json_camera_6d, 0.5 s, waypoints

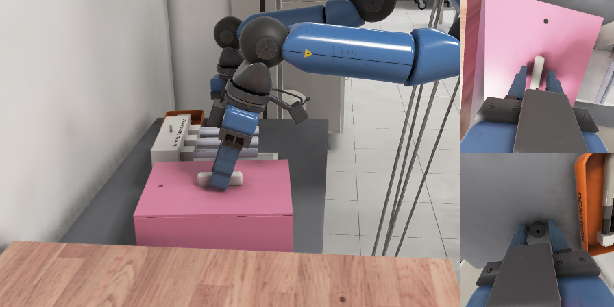R 10 -63 1541, 4 93 37, -98 -4 21, 44. L -15 33 1039, -29 88 37, 5 -38 92, 40. Base. Camera 1372, -4 -93 -37
{"right": {"position": [0.010, -0.063, 1.541], "rotation": [-0.205, 0.373, -0.905, -0.978, -0.039, 0.206], "gripper": 0.044}, "left": {"position": [-0.015, 0.033, 1.039], "rotation": [-0.954, -0.290, -0.070, 0.047, -0.378, 0.924], "gripper": 0.040}, "base": [0.000, 0.000, 0.000]}

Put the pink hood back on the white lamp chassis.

{"right": {"position": [0.010, -0.063, 1.541], "rotation": [-0.205, 0.373, -0.905, -0.978, -0.039, 0.206], "gripper": 0.007}, "left": {"position": [-0.015, 0.033, 1.039], "rotation": [-0.954, -0.291, -0.070, 0.048, -0.378, 0.924], "gripper": 0.001}, "base": [0.000, 0.000, 0.000]}
